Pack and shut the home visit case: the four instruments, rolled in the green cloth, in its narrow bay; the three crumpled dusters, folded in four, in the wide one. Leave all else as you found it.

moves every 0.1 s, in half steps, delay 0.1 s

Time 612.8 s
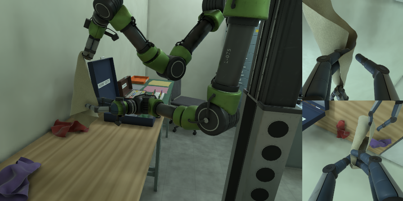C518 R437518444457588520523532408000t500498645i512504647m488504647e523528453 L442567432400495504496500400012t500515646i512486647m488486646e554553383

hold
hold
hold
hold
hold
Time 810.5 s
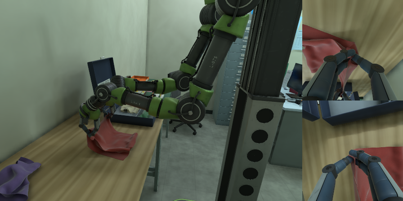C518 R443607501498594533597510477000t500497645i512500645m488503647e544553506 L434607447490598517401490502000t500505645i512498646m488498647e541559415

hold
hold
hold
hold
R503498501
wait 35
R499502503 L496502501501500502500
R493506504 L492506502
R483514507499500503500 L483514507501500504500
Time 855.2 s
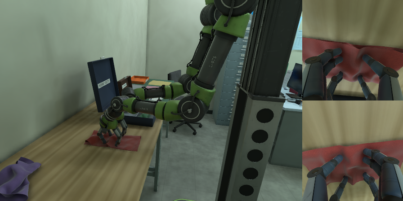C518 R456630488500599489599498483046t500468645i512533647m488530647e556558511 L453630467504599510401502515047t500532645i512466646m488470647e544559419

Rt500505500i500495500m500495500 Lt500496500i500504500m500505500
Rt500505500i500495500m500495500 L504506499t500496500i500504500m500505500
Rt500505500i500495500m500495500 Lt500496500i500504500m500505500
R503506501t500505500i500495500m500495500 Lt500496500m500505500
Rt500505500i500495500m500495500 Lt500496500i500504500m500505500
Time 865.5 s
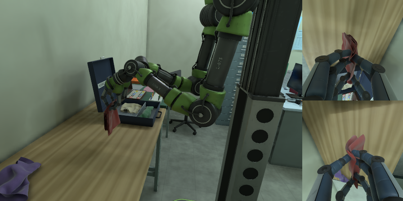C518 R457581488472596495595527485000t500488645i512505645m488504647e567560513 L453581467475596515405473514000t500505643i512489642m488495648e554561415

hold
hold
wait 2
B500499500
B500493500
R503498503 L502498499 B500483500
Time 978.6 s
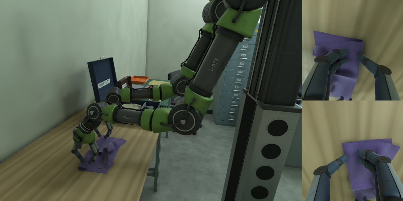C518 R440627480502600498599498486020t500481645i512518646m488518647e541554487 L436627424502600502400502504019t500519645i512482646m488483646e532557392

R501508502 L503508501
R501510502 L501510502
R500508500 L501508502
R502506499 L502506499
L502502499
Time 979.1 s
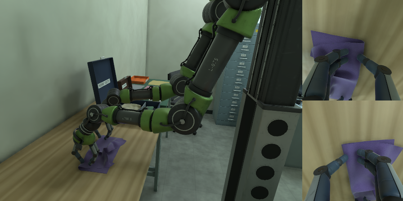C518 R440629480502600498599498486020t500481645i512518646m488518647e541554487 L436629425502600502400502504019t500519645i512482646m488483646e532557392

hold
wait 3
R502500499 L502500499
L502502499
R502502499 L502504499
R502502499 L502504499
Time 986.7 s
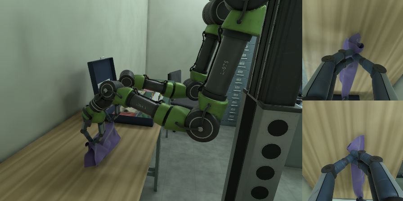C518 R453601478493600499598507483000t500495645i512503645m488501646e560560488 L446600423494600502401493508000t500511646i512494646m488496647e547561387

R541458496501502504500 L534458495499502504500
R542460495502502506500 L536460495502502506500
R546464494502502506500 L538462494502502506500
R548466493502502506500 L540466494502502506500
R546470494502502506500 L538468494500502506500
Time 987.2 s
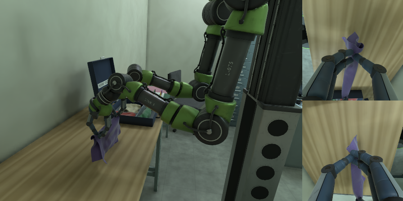C518 R461593477489599500598511481000t500496645i512503645m488501646e568561488 L453592422490599503401489510000t500511646i512494646m488496647e553561384

R541472496 L534474495
R530480497499502504500 L527480498499502504500
R522486497 L518486498
L510492499
hold
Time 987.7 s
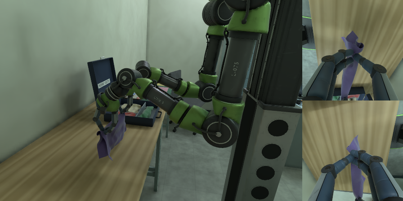C518 R467588476486599501597514480000t500496645i512503645m488501646e573562489 L458588421487599503402486511000t500511646i512494646m488496647e557562382

L504498499
R502498499
hold
hold
hold
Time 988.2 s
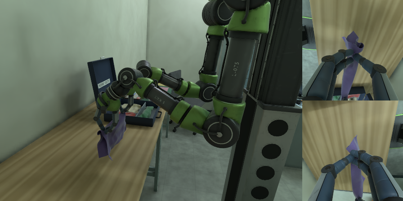C518 R468588476486599501597514480000t500496645i512503645m488501646e573562489 L459588421487599503402486511000t500511646i512494646m488496647e558562382

hold
hold
hold
hold
hold
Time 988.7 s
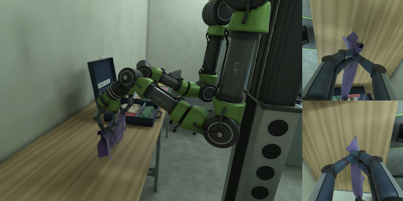C518 R468588476486599501597514480000t500496645i512503645m488501646e573562489 L459588421487599503402486511000t500511646i512494646m488496647e558562382

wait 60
R500502500 L500502500
R496506501 L496506501
R489514504 L489514504
R480522504499500498500 L480522504499500498500
R472528505 L472528505
R468532504499500496500 L468532504501500497500
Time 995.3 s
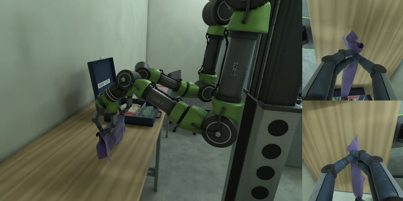C518 R466590476486599500597513480000t500496645i512503645m488501646e572562489 L457590422487599503401487511000t500511646i512494646m488496647e557562382

R464534505 L464534505501500497500
R462534506 L462534506
R460532506499500498500 L460532506499500498500
R460532506 L460532506499500498500
R460530506 L460532506
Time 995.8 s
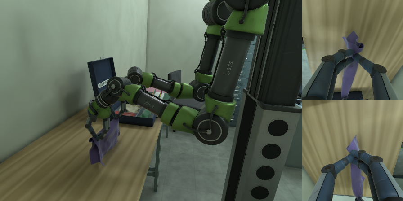C518 R458597477489599500597511480000t500496645i512503645m488501646e566561488 L449597423489599503401489511000t500511646i512494646m488496647e551561385

R460532506 L460532506
R461532508500500500500 L460532506500500500500
R463534508499500498500 L462534506499500498500
R463534508 L462534506
R462534506 L463534508
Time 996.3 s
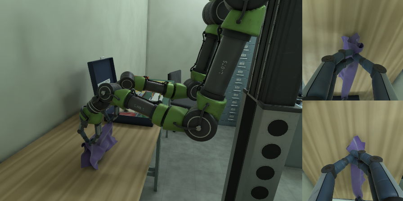C518 R450604479490599500598510480000t500496645i512503645m488501646e558560488 L441604424491600503401491511000t500511646i512494646m488496647e543560388

R462534506 L463534508
R462534506500500500500 L463534508
R462536506 L464534505
R464536507 L464536505
R464536507501500502500 L464536505
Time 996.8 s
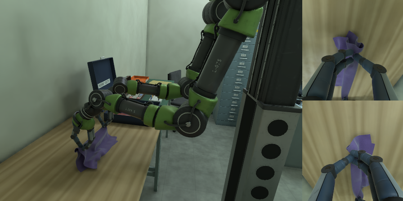C518 R441612480491600500598509480000t500496645i512503645m488501646e551558487 L432612426491600502401491511000t500511646i512494646m488496647e536559390

R466536506 L466538505501500502500
R466536506 L466536506
R468534504501500504500 L468534506501500504500
R472532505 L470530505
R474528504501500504500 L474528504501500504500
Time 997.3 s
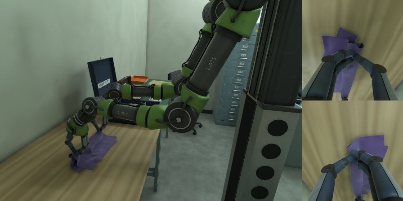C518 R434620481490599500598510480000t500496645i512503645m488501646e543555487 L425620427490600503401490511000t500511646i512494646m488496647e529556393

R478524503501500504500 L478524503499500504500
R480520502502500506500 L480522504500500506500
R482518504 L482518504
R486516502499500504500 L486516502
R489510504 L490510501501500504500
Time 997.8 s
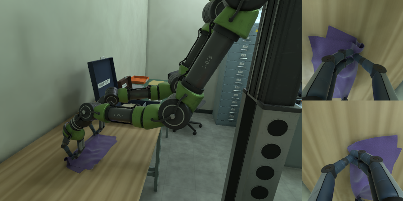C518 R429625482487599501597513481000t500496645i512503645m488501646e538553486 L420625428488599503401487511000t500511646i512494646m488496647e524554395

R492506502 L492506501
R498504501501500502500
L500500500
R502500499
hold
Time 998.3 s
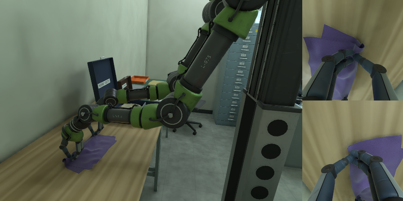C518 R428626482486599501597514481000t500496645i512503645m488501646e537552486 L419626428486599503402486511000t500511646i512494646m488496647e523554395

hold
Lt500468480i500523487m500525486
L502498499499500498500t500477487i500515492m500515491
Lt500496496i500498498m500497498
L500496500499500496500t500510499i500487500m500485500
L500494500501500496500t500513500i500485500m500483500
L500494500500500494500t500514502i500485501m500484501
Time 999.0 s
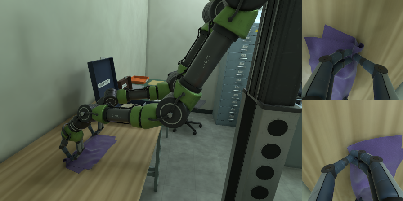C518 R428626482486599501597514481000t500496645i512503645m488501646e537552486 L419626428488599503401488511013t500516644i512485646m488486646e522553395

L500494500500500494500t500507501i500493500m500492500
L500494500498500494500t500502500i500498500m500498500
L500492500498500494500t500499500i500501500
hold
hold
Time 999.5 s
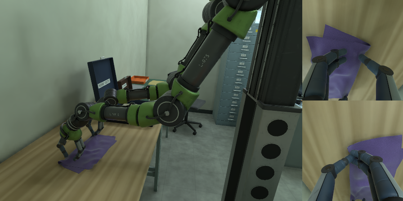C518 R428626482486599501597514481000t500496645i512503645m488501646e537552486 L418625428492600502401492511027t500523645i512478646m488479646e520552395

L503496501499500498500
hold
hold
L502498499
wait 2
Rt500525484i500483491m500480489
Rt500510493i500496496m500495495
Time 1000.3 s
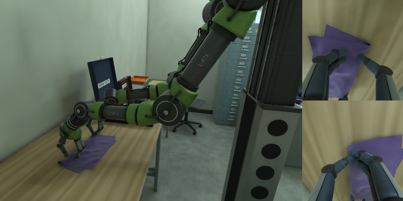C518 R428626482486599501597514481000t500496645i512503645m488501646e537552486 L418625428493600502401493511026t500522646i512479646m488479646e520552396

Rt500492500i500510501m500511500
Rt500485501i500515502m500517501
Rt500482502i500516502m500517501
Rt500488501i500510501m500511501
Rt500496500i500504500
hold
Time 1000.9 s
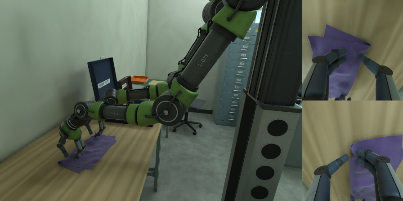C518 R428626482486599501597514481021t500480645i512518646m488517646e537552486 L418625428493600502401493511026t500522646i512479646m488479646e520552396

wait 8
R503496501 Lt500498499i500501500m500501500
R503494501 L504496499t500491497i500506498m500506498
R504488501499500498500 L504492499501500497500t500497499i500502500m500502500
R504484501 L506490498t500491497i500507498m500507498
R506480500499500496500 L508486498t500500501i500500501m500500501
R509480501498500494500 L511486496499500498500t500494498i500505498m500506498
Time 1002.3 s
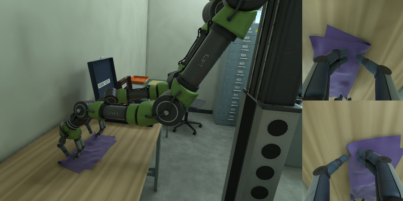C518 R428625482486599501597513480022t500480645i512519646m488519646e537553486 L419624428494600502401494511017t500516644i512482646m488482646e520552396

R518480503498500494500 L519486494499500498500t500505502i500497501m500497501
R527482504500498494500 L529488491499500496500t500505502i500498501m500498501
R540488506499498492500 L539490490499500496500
R548490506499498492500 L548490487500500494500
R555494508499498490500 L554494485
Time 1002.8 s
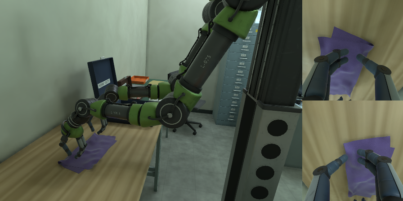C518 R431622483490600500598509481022t500480645i512519646m488519646e540554487 L422621427496600502401496511019t500519645i512482646m488482646e523554394

R557496507497498490500 L555494482500500494500
R559500508497498490500 L557500482498500494500
R557504507497498490500 L555504482498500494500
R552510506499498492500 L551512484498500494500
R546516506499498492500 L544516486
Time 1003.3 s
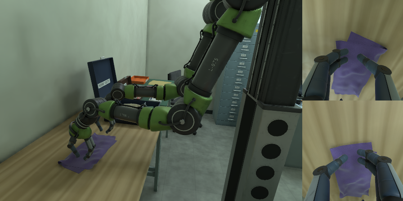C518 R443621484497600498598503482022t500480645i512519646m488519646e548557488 L433621423500600502401499511020t500519646i512482646m488482646e532557391

R535518504500498494500 L534520489
R527520504 L525518494501500497500
R515518501499498498500 L516518497
R509516501 L508514499
L504510499
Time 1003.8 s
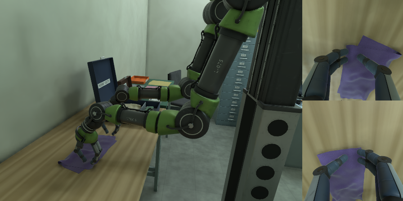C518 R450625485501600498599499484022t500480645i512519646m488519646e552558489 L440625421502600502401502511020t500519646i512482646m488482646e538559389

R502506499 L502506499
hold
hold
L502500499
hold
hold
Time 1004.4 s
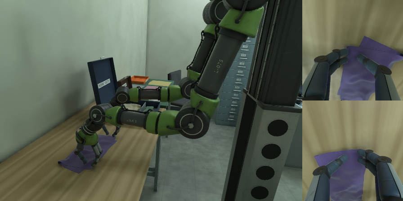C518 R450626485501600498599499484022t500480645i512519646m488519646e552558489 L440627421502600502401502511020t500519646i512482646m488482646e537559389

R502500499
R500502500 L502500499
R500506500 L500504500
R501508502 L500508500
R501510502 L500510500
R500508500 L500510500
R500506500 L500506500
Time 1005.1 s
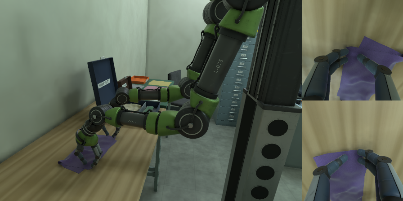C518 R450628485501600498599499484022t500480645i512519646m488519646e552558489 L440628421502600502401502511020t500519646i512482646m488482646e537559389

R502504499 L500504500
R502502499
hold
hold
Rt500504499i500497499m500497499
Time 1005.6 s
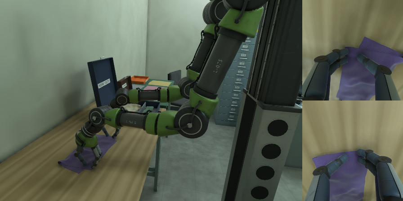C518 R449629485501600498599499484022t500480645i512519646m488519646e552558489 L440629421502600502401502511020t500519646i512482646m488482646e537559389

Rt500507498i500494498m500494498
Rt500508497i500493498m500493498
Rt500498501i500502501m500502501
R502500499t500495502 L502500499
R502502499 L502502499
R502504499 L502504499
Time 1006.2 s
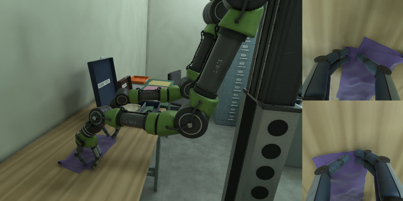C518 R449629485501600498599499484016t500483644i512516646m488516646e552558489 L440629421502600502401502511020t500519646i512482646m488482646e537559389

R502504499 L502506499
R502504499 L502506499
R502504499 L502508499
hold
L504504499
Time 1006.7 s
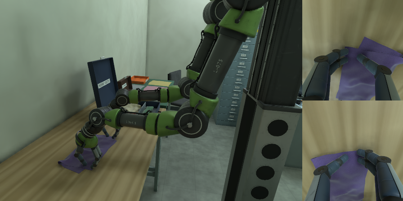C518 R449630485501600498599499484020t500481645i512518647m488518647e551558489 L440630421502600502401501511019t500518645i512482646m488482646e536559389

Lt500502501
hold
Rt500499501
Rt500498501 Lt500502501
Lt500503501
R503504501
Rt500503500i500496500m500496500 Lt500497501i500504500m500504500
Rt500504500i500495500m500495500 Lt500496500
Rt500505500 Lt500495500i500505500m500505500
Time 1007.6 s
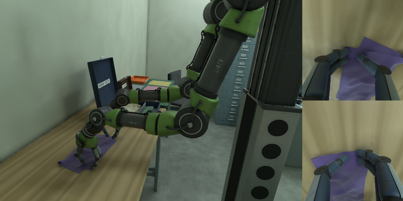C518 R449630485501600498599499484018t500482645i512517647m488517647e551558489 L440630421501600502401501511018t500518646i512483646m488483646e536559389

Rt500505500i500495500m500495500 Lt500495500i500505500m500505500
R504502499t500504500i500495500m500495500 Lt500495500i500505500m500505500
Rt500504500m500495500 L504504501t500496500i500505500m500505500
Rt500504500i500496500m500495500 Lt500496500i500505500m500505500
Rt500504500i500496500m500495500 Lt500496500i500505500m500505500
